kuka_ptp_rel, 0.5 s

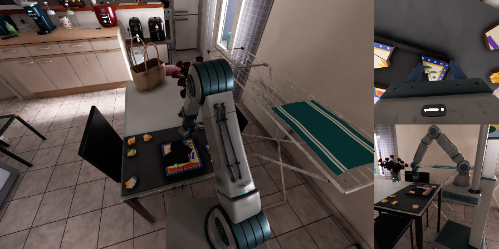R joints -18 38 -4 112 5 30 -25, 514 116 793, 0 -1 -100, 59 -81 0, 66. Torso joints 479. Base. Camera 3 147 1490, 68 -3 -74, -4 -100 0

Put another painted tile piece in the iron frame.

PTP_REL {A1 -0.05, A2 0.00, A3 -0.01, A4 0.11, A5 -0.01, A6 -0.11, A7 0.05}
GRIP(81.3)
